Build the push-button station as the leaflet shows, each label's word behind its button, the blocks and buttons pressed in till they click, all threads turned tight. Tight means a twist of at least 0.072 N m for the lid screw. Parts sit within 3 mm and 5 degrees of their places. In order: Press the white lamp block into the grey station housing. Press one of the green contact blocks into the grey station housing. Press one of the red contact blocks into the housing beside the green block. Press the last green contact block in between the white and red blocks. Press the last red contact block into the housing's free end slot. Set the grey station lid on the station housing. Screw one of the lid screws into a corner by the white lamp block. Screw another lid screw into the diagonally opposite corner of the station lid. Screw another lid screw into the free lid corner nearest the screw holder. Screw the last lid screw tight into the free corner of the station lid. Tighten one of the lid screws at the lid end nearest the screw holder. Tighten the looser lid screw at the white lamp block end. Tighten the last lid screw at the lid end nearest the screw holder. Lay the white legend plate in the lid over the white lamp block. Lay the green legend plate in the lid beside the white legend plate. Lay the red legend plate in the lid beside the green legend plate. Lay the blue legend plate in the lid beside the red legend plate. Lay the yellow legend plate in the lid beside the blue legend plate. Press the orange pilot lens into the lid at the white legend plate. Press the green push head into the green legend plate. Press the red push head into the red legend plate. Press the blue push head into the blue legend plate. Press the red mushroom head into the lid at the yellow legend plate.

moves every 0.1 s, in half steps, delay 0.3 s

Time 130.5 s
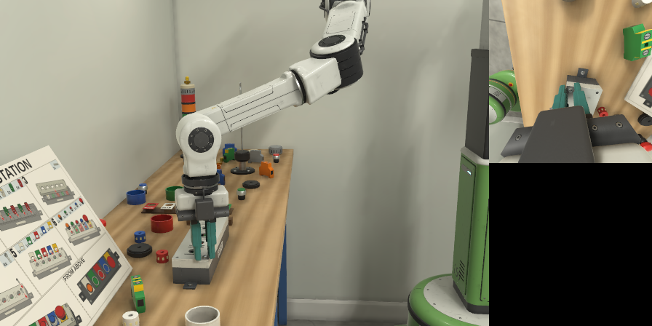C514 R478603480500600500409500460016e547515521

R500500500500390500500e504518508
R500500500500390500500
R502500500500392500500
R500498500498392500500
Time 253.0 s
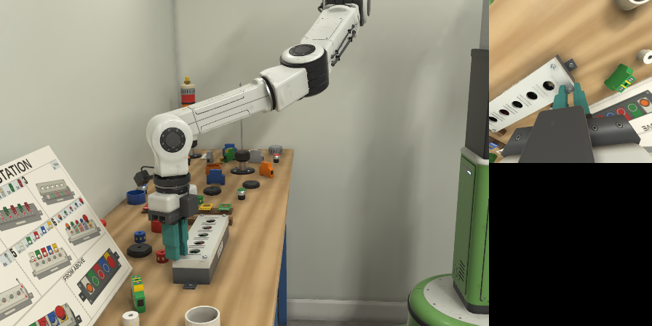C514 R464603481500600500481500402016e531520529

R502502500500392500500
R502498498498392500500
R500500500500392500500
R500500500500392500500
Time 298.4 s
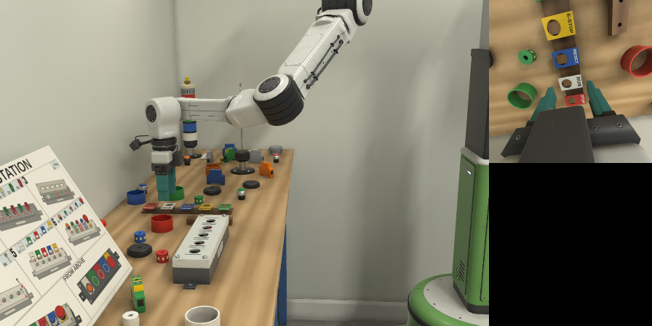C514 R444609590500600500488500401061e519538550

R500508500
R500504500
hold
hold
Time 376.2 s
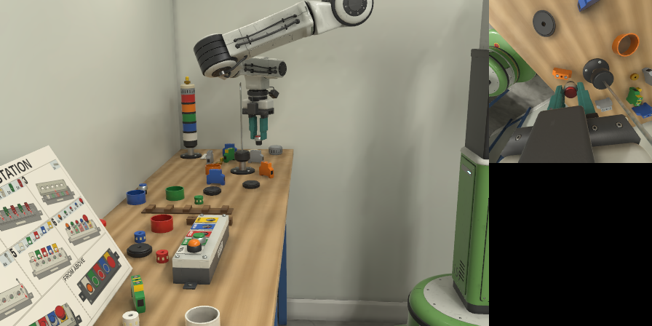C514 R504584669500600500413500549027e481510588

R442496391498490500500
R446496391498490500500
R446496391500490500500
R448498389500490500500
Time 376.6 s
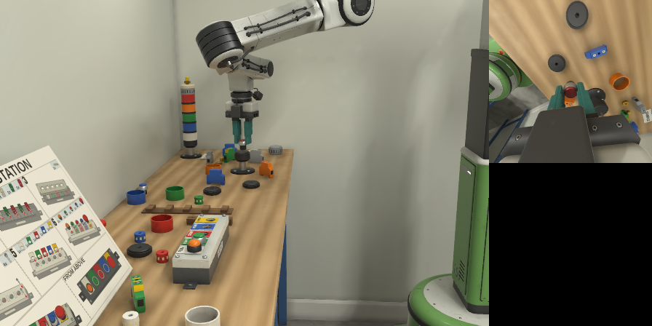C514 R491583645500600500409500542027e488502562

R452500387500490500500e564474419
R456500387498490500500e576502420
R458498385498490502500e580510428
R461500383500490500500e585518436
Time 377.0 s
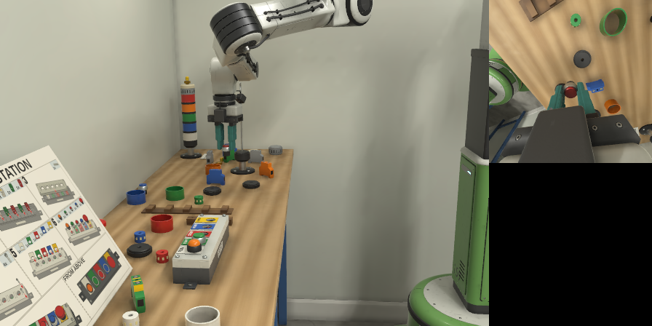C514 R481582624500600500407500536027e500494543

R465500383500490500500e579510446
R471502381498490500500e575514456
R475502380498490500500e571510462
R481504380500490500500e565498467
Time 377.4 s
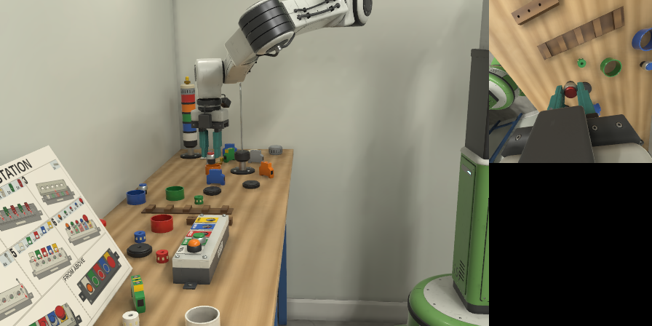C514 R472582599500600501404500529027e518497528

R485502378500492502500e559486471
R491502378498492502500e558498477
R497504378498492500500e564516481
R503508378500492500500e556514485
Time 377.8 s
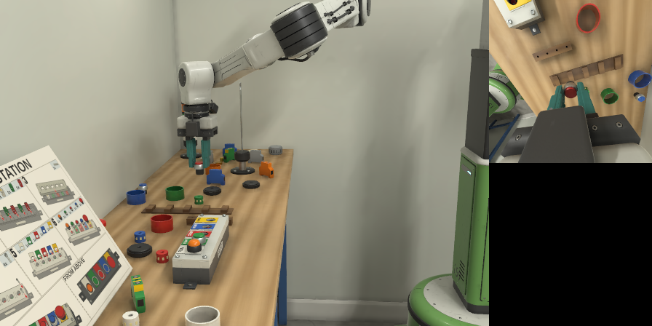C514 R467583573500600501402500522027e532497521

R509508378500492500500e546500487
R515508380498494500500
R520508386498494500500
R524510395
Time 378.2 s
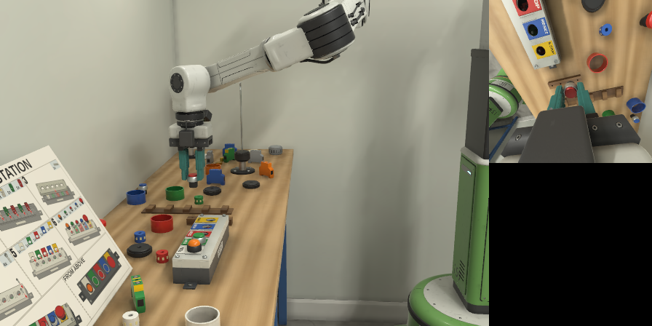C514 R467585546500600501401500516027e545499517

R524510409500498500500
R522510428
R521512444
R515512462
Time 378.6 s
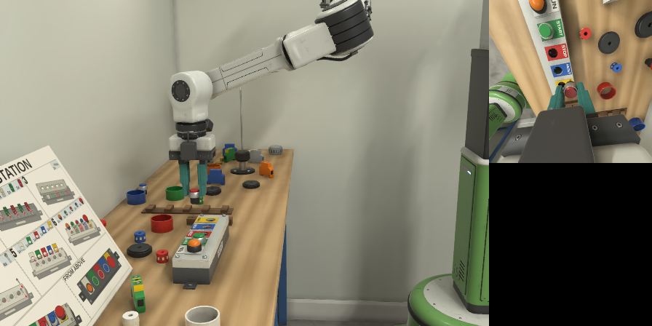C514 R471587522500600500401500512027e552497515

R510512478
R506508490
hold
hold
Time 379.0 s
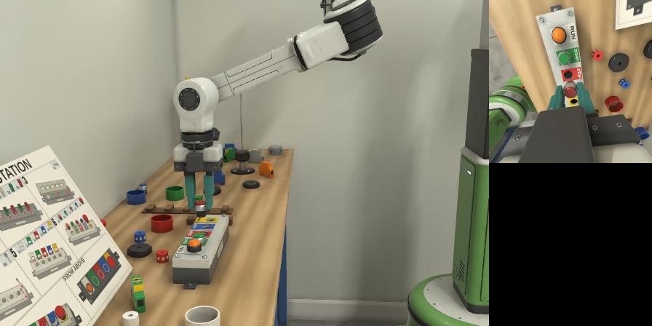C514 R475590510500600500401500512027e554498515

hold
hold
hold
hold
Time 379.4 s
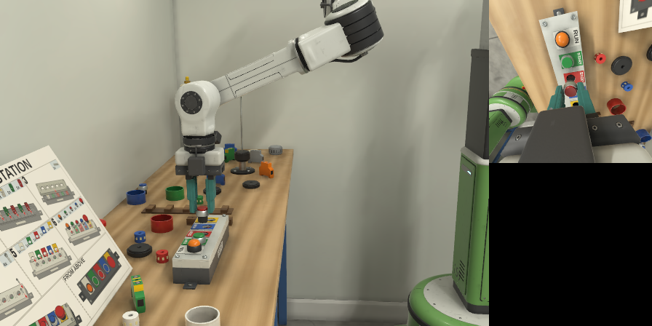C514 R475590510500600500401500512027e554498515

R498514500
R498528500
R500534500e496528506
R500528498
R500522500
R500514500
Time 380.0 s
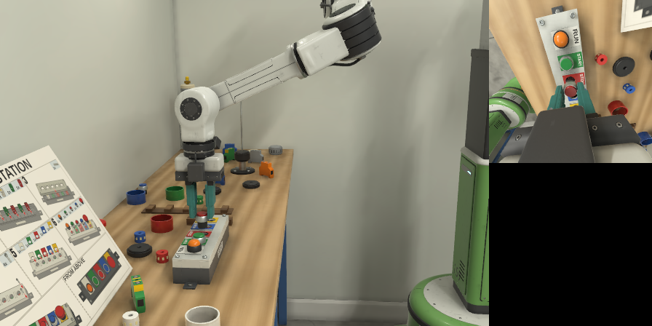C514 R475596510500600500401500512027e553501516

R500512500
R500514500
R500516500
hold
hold
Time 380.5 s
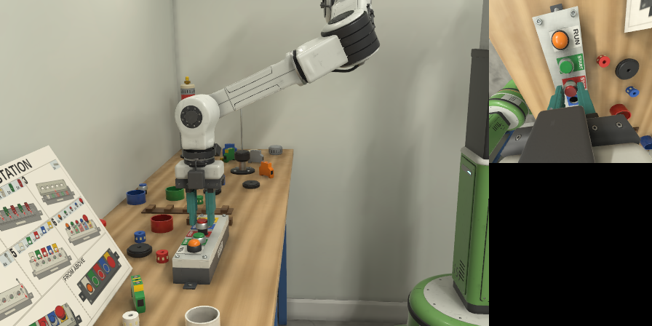C514 R475597510500600500401500512027e553503516

R500508502
R500504502
R502502504
hold
R500502502
R500500498
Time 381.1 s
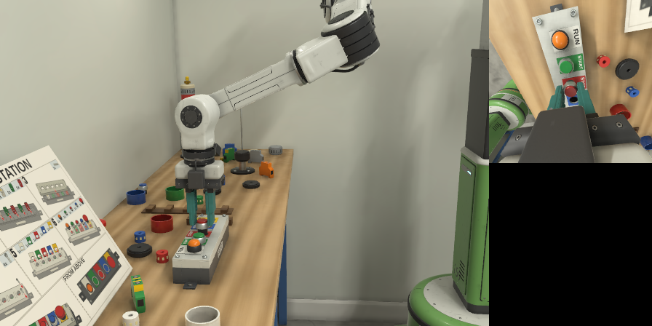C514 R475597510500600500401500512027e553503516

hold
R500498496
hold
R500500496
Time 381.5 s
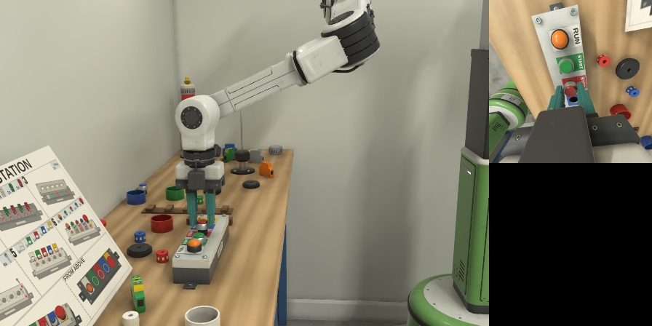C514 R475598510500600500401500512027e553503516

hold
R500500498
R500506500
R500512500
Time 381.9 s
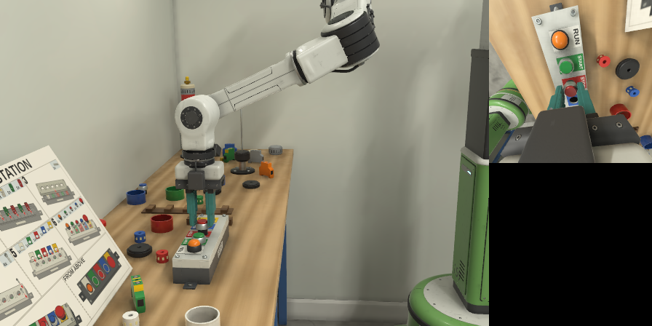C514 R475597510500600501401500512027e553503516

hold
R500506500
hold
hold
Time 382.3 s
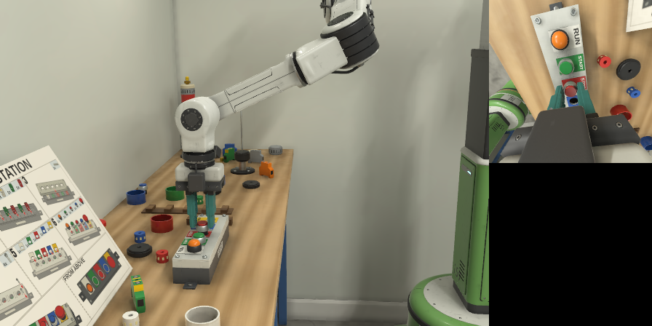C514 R475599510500600500401500512027e553504517

R500500500
R500494500
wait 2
R500502500
R500506500
R500508500
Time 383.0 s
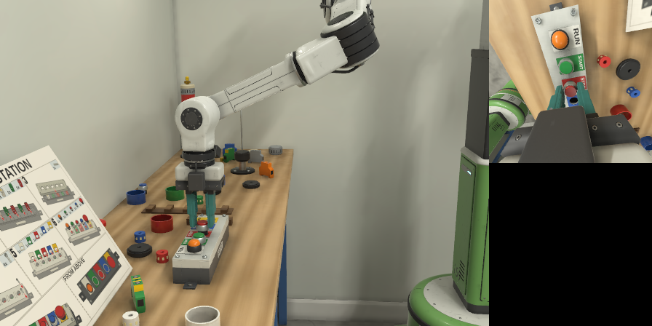C514 R475598510500600500401500512027e553503516

hold
R500506500
hold
hold
